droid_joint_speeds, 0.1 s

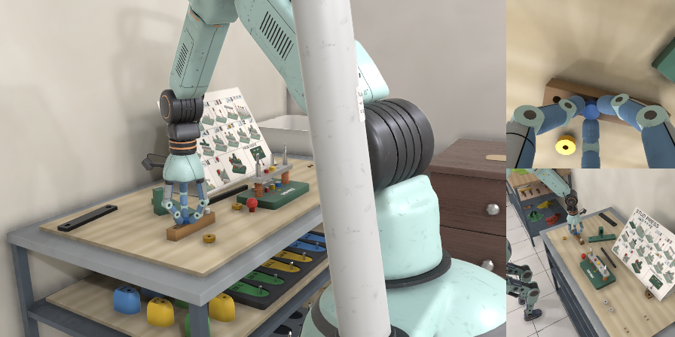R joints 19 32 101 6 36 81, 464 -169 52, 4 0 -100, -26 -97 -1, 16, tips 0 -15 147, 14 8 147, -14 8 147. Torso joints 249. Base. Camera -269 651 441, 54 -81 -25, -84 -55 -3

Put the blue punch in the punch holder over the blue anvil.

[0.00, -0.16, 0.01, 0.01, 0.14, 0.00, 1.00, 0.000, 0.049, -0.018, -0.063, -0.036, -0.033, 0.066, -0.035, -0.034, 0.000, 0.000, 0.000, 0.00]
